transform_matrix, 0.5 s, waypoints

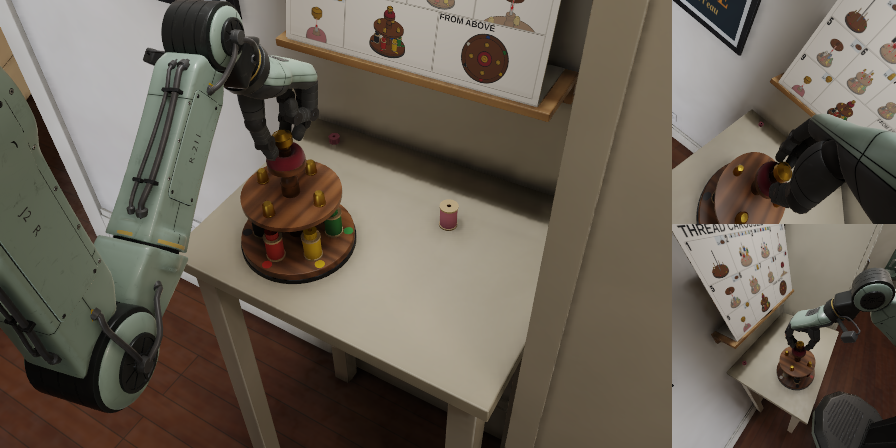R 475 203 211, 0 -1 -100, 95 30 0, 33, tips 19 30 149, 31 82 151, 9 82 150, -13 49 72. Camera 41 -454 800, 44 56 -70, 73 -67 -8
matrix: -0.299 0.954 0.002 0.475 0.954 0.299 -0.005 0.203 -0.005 0.000 -1.000 0.211; gripper: 0.033; thumb: 0.019 0.030 0.149; index: 0.031 0.082 0.151; middle: 0.009 0.082 0.150; ring: -0.013 0.049 0.072

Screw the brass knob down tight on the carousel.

matrix: -0.852 0.524 0.004 0.476 0.524 0.852 -0.002 0.201 -0.005 0.001 -1.000 0.211; thumb: 0.020 0.030 0.149; index: 0.031 0.082 0.150; ring: -0.013 0.048 0.080
